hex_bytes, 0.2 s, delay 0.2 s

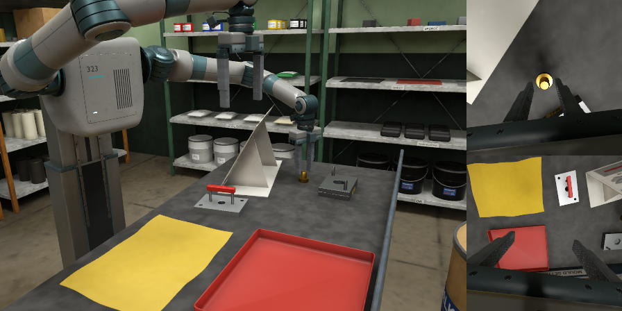R 20 158 975, 0 100 0, 63 0 77, 128. L 271 512 1393, 0 100 0, 84 0 54, 48. Base. Camera 563, -1 31 95, 100 2 0

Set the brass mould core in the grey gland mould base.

800800800800800800000800800800800800800A01800800800
